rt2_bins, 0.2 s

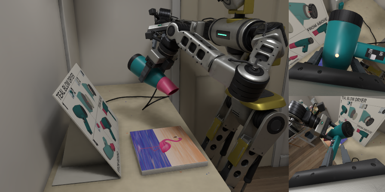R 383 -37 1112, 34 74 -58, 85 -50 -15, 24. L 448 94 1016, 39 -45 -81, -80 -59 -6, 77. Base. Camera 631 991 1248, -16 -93 -32, -98 19 -4

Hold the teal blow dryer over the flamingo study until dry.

0 127 128 128 130 128 129 199 123 133 131 102 115 123 101 128 128 128
